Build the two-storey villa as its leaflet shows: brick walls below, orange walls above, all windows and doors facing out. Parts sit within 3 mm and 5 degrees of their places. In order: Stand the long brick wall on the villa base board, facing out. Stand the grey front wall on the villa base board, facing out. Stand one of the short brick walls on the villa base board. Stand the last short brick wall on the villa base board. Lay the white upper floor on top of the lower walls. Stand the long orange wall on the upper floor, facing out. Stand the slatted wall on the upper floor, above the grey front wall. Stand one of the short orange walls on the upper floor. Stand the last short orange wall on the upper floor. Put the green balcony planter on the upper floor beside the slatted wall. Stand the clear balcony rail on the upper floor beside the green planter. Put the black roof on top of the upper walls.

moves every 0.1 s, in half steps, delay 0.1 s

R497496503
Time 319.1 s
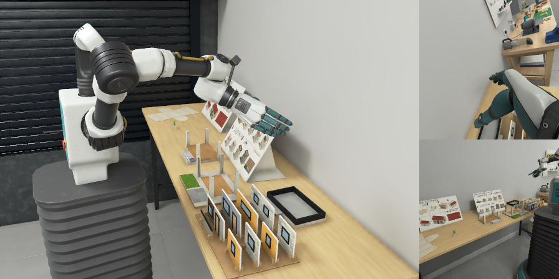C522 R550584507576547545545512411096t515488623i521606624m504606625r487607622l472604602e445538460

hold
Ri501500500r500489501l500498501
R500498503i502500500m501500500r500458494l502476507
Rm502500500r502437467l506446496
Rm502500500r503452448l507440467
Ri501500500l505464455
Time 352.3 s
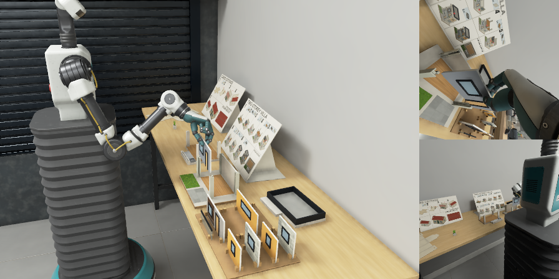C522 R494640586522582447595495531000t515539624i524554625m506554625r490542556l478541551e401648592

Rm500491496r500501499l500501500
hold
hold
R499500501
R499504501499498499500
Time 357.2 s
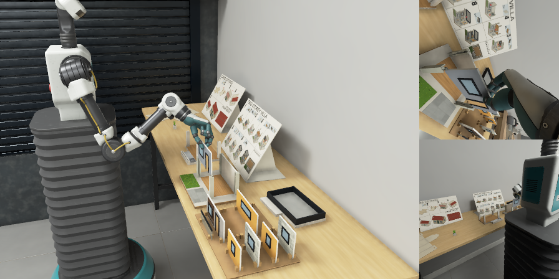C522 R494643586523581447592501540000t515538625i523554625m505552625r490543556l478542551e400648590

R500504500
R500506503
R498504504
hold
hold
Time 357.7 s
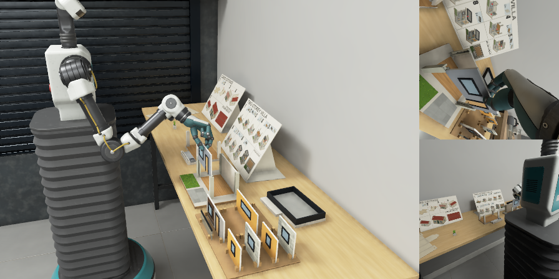C522 R494645586523581447592501540000t515538625i523554626m505552625r490543556l478542551e399649589

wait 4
R500498500
hold
R499496501
hold
hold
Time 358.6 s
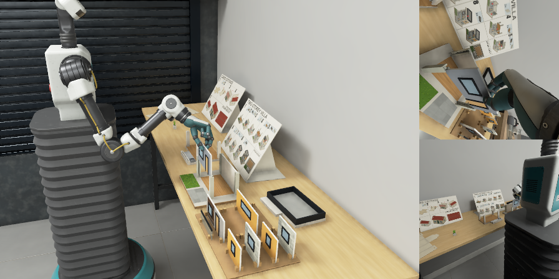C522 R494645586523581446592501540000t515538625i523554626m505552625r490543556l478542551e399649589

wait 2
Rt499516494i499493497
R499498501
R499516501
R499540501
R499558501
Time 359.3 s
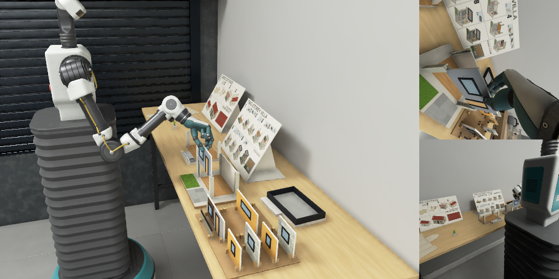C522 R494647586523581446592501540000t515538625i523554625m505553625r490543556l478542551e398649589

R499562501
R500560503
R499558501
R499548501
R499538501
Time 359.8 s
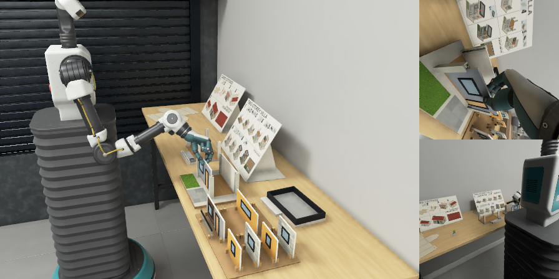C522 R494663586523581446592501540000t515538625i523554625m505552625r490543556l478542551e391651589

R501524501501500499500
R499516501
R499508501
hold
hold
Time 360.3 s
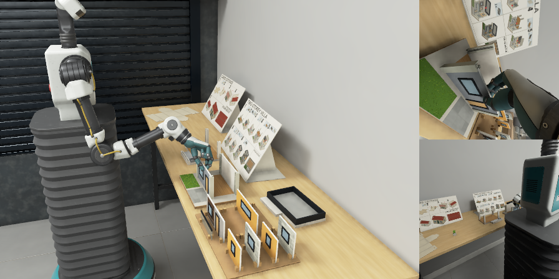C522 R494668586523582447592500540000t514538625i523554625m505552625r490543556l478542551e388652589

Rt500510496i499495498m500494496
Rt500502499i500499499m500499499
Rt500499500i500502500m500502500
R499498501t500497500i500504500m500504500
Rt500494500i500507500m500507500r500500501l500500501
R500494503t500488499i500512500m500513500r500498504l501498503
R500478503t501491500i500509501r500499503l501497504
R503460503t501495500i500505500r500498506l500499504
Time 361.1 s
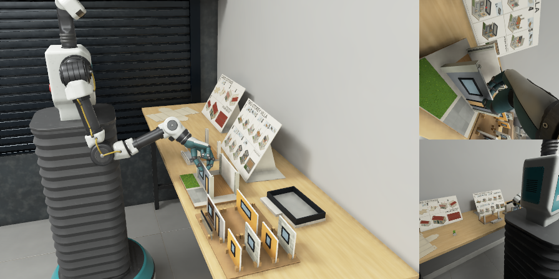C522 R494668586523582447592500540016t514531624i523562625m506561625r490542557l478541552e388652589

R514436503504498502500m501502500l500500503
R531422506513498505500r500500504l500500503
R556420510522498509500t500501500r500500502
R572432512528498515500i501500500r500500502l501500502
R578432509532498516500r500500502
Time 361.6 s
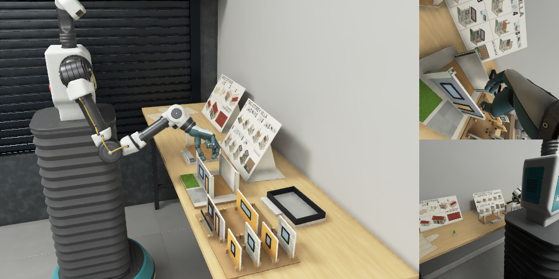C522 R500654587521586454591500541027t515526624i523567625m506568625r490541564l478540558e400648587

R571426507532496513500
R559414504532496513500l500499501
R547410500532496513500
R531424498525496509500
R517446498517498506500
